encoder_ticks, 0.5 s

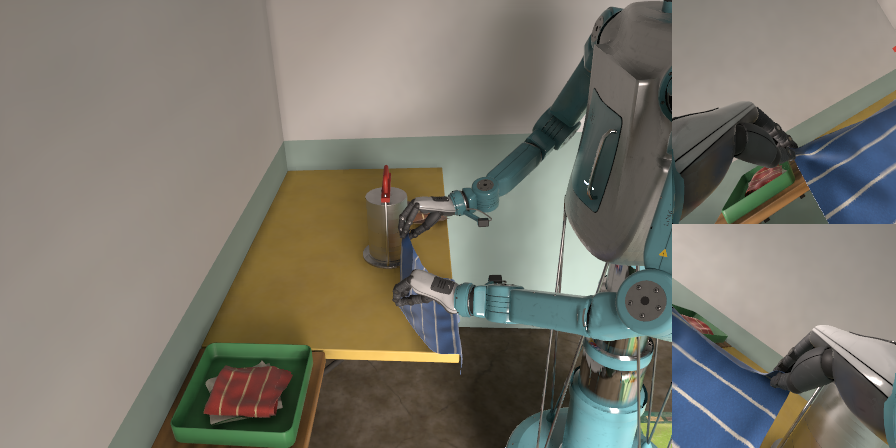R joints 15 31 -55 89 112 31 -67, 495 -126 155, 63 25 -74, 74 10 67, 0, tips 14 37 125, 19 52 126, 4 49 127. L joints 17 36 -58 87 101 28 -46, 491 141 156, 61 -37 -71, -74 6 -67, 0, tips 14 -42 124, 23 -49 125, 5 -48 125. Torso joints 473. Base. Camera 438 1082 865, 16 -86 -48, -99 -14 -8
2220,2402,1423,3057,3317,2395,1291,0,14,37,125,19,52,126,4,49,127,2240,2457,1391,3041,3194,2364,1529,0,14,-42,124,23,-49,125,5,-48,125,473,0,0,2048

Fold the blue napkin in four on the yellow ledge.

2235,2366,1419,3002,3296,2400,1297,0,17,58,118,19,38,120,5,41,123,2259,2438,1383,2983,3135,2356,1600,1,17,-57,118,20,-37,121,5,-43,123,473,0,0,2048
